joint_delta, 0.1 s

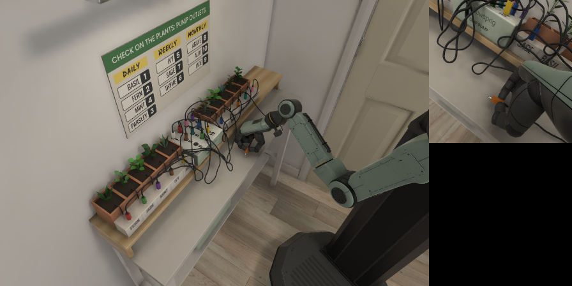R joints 94 14 101 29 -88 -26, 171 -532 20, 16 9 -98, 53 -85 1, 0, tips 22 41 129, 25 66 131, 8 54 76, -14 52 68. Torso joints 580. Base. Camera 733 48 884, -39 -57 -72, -83 56 0

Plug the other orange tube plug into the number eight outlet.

R492498568490470488500t501509496i502490494m500500500r500500500 B500500500
